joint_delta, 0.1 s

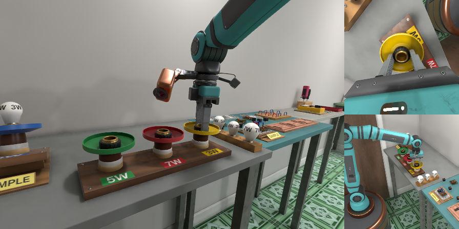R joints 10 0 113 0 67 -80, 620 -103 840, 0 0 -100, -94 35 0, 44. Camera 226 237 978, 84 -50 -21, -50 -87 5

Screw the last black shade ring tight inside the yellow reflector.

R499502498500503846492
